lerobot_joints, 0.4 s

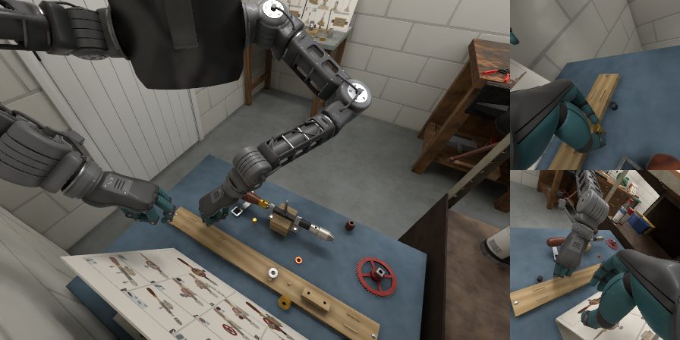R joints 122 46 -134 109 -45 35 132, 486 -125 192, 0 0 -100, 18 98 0, 42, tips 15 18 124, 24 76 125, 6 76 125, -10 40 66. L joints 57 38 -82 108 73 -50 -21, 422 4 32, 2 0 -100, -9 100 0, 11, tips 15 -28 125, 15 -65 125, 6 -43 75, -10 -41 66. Torso joints 420. Base. Camera 785 28 614, -66 16 -73, 23 97 1
{"right_j1.pos": 122.4, "right_j2.pos": 45.6, "right_j3.pos": -133.9, "right_j4.pos": 109.2, "right_j5.pos": -44.7, "right_j6.pos": 35.4, "right_j7.pos": 132.2, "right_grip.pos": 44, "right_thumb_x.pos": 15.4, "right_thumb_y.pos": 18.2, "right_thumb_z.pos": 124.3, "right_index_x.pos": 23.5, "right_index_y.pos": 75.6, "right_index_z.pos": 125.4, "right_middle_x.pos": 5.9, "right_middle_y.pos": 75.6, "right_middle_z.pos": 125.3, "right_ring_x.pos": -10.1, "right_ring_y.pos": 40.4, "right_ring_z.pos": 65.6, "left_j1.pos": 57.3, "left_j2.pos": 38.3, "left_j3.pos": -82.2, "left_j4.pos": 107.9, "left_j5.pos": 73.0, "left_j6.pos": -50.0, "left_j7.pos": -20.5, "left_grip.pos": 11, "left_thumb_x.pos": 14.6, "left_thumb_y.pos": -28.5, "left_thumb_z.pos": 124.8, "left_index_x.pos": 15.1, "left_index_y.pos": -64.9, "left_index_z.pos": 125.0, "left_middle_x.pos": 6.2, "left_middle_y.pos": -43.4, "left_middle_z.pos": 74.6, "left_ring_x.pos": -10.0, "left_ring_y.pos": -40.7, "left_ring_z.pos": 65.7, "t1.pos": 420.0, "forward.pos": 0.0, "left.pos": 0.0, "turn_left.pos": 0.0}

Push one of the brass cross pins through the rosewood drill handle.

{"right_j1.pos": 122.4, "right_j2.pos": 45.6, "right_j3.pos": -133.9, "right_j4.pos": 109.2, "right_j5.pos": -44.7, "right_j6.pos": 35.4, "right_j7.pos": 132.2, "right_grip.pos": 44, "right_thumb_x.pos": 15.3, "right_thumb_y.pos": 18.4, "right_thumb_z.pos": 124.3, "right_index_x.pos": 23.5, "right_index_y.pos": 75.5, "right_index_z.pos": 125.4, "right_middle_x.pos": 5.9, "right_middle_y.pos": 75.6, "right_middle_z.pos": 125.3, "right_ring_x.pos": -10.1, "right_ring_y.pos": 41.0, "right_ring_z.pos": 65.3, "left_j1.pos": 57.3, "left_j2.pos": 38.3, "left_j3.pos": -82.2, "left_j4.pos": 107.9, "left_j5.pos": 73.0, "left_j6.pos": -50.0, "left_j7.pos": -20.5, "left_grip.pos": 0, "left_thumb_x.pos": 14.7, "left_thumb_y.pos": -37.8, "left_thumb_z.pos": 124.3, "left_index_x.pos": 15.6, "left_index_y.pos": -58.0, "left_index_z.pos": 125.6, "left_middle_x.pos": 6.2, "left_middle_y.pos": -43.3, "left_middle_z.pos": 74.6, "left_ring_x.pos": -10.0, "left_ring_y.pos": -40.7, "left_ring_z.pos": 65.8, "t1.pos": 420.0, "forward.pos": 0.0, "left.pos": 0.0, "turn_left.pos": 0.0}
